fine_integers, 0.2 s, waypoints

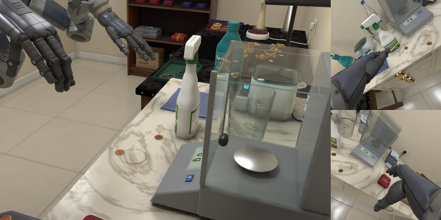R 535 -213 269, 0 0 -100, 100 0 0, 96, tips 15 -12 123, 21 106 124, 4 106 125, -13 107 122, -28 104 102. L 484 214 167, 0 0 -100, -100 0 0, 33, tips 66 -97 78, 26 -139 103, 4 -151 104, -17 -141 101, -38 -119 90. Camera 914 -673 488, -27 85 -45, 95 32 4
53525,-21258,26947,-22208,-22208,42,9600,1492,-1200,12307,2112,10562,12425,393,10631,12533,-1256,10666,12164,-2814,10435,10224,48393,21381,16684,22192,-22193,0,3327,6576,-9672,7789,2573,-13888,10250,383,-15110,10411,-1678,-14115,10118,-3785,-11916,9014

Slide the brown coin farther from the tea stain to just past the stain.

53520,-21265,26952,-22210,-22208,23,9600,1492,-1200,12307,2113,10562,12425,393,10631,12533,-1256,10666,12164,-2814,10435,10224,48386,21379,16679,22194,-22206,8,2459,5881,-9716,7865,2172,-12708,11132,433,-13985,11187,-1691,-13695,10482,-3870,-11946,8919
